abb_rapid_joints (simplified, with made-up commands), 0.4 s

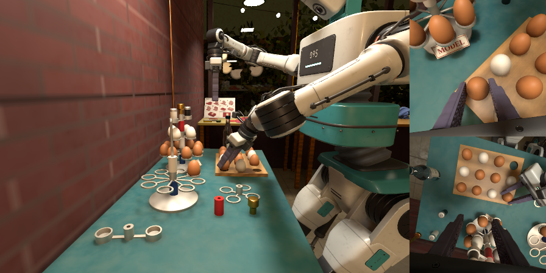R joints 115 55 -98 102 -74 100 -133, 441 -280 308, 0 0 -100, 0 100 0, 56. L joints 63 4 -99 99 -150 67 64, 406 -155 42, 42 -39 -82, -67 -74 0, 43. Torso joints 291. Base. Camera 483 698 339, 1 -98 -21, -100 0 -1
T_ROB_R: MoveAbsJ [114.8,54.9,-97.8,102.0,-73.6,99.5,-132.5], v10, fine, tool0;
T_ROB_R: g_MoveTo 56.5;
T_ROB_L: MoveAbsJ [62.9,3.7,-98.6,99.2,-149.6,67.3,64.3], v10, fine, tool0;
T_ROB_L: g_MoveTo 43.3;
Set_torso [291.4];
Set_base [0.0,0.0,0.0];

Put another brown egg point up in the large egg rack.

T_ROB_R: MoveAbsJ [114.7,54.9,-97.9,102.1,-73.7,99.4,-132.5], v10, fine, tool0;
T_ROB_L: MoveAbsJ [70.5,10.9,-94.3,108.4,-140.1,68.7,59.1], v200, fine, tool0;
T_ROB_L: g_MoveTo 40.4;
Set_torso [292.4];
Set_base [-0.1,0.0,0.0];
